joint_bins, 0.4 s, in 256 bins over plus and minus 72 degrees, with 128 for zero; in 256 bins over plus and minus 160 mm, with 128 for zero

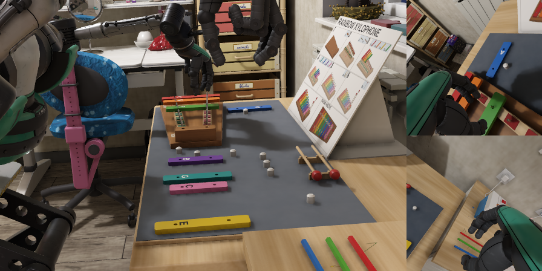R joints 126 71 -65 118 86 -97 46, 505 -261 298, 0 0 -100, 100 0 0, 36, tips 15 21 124, 24 73 125, 6 72 125, -10 40 66, -21 39 60. L joints 140 97 -113 124 53 -95 83, 475 477 100, -1 2 -100, -50 -87 -1, 36, tips 15 -21 124, 24 -72 125, 6 -72 125, -10 -40 65, -22 -39 59. Torso joints 87. Camera 434 -939 403, 3 96 -29, 100 -4 -5

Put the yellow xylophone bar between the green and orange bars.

128 128 128 128 128 128 128 96 128 128 128 128 128 128 128 128 128 128 128 128 128 128 128 121 118 133 144 135 145 115 95 128 128 128 128 128 128 128 128 128 128 128 128 128 128 128 128
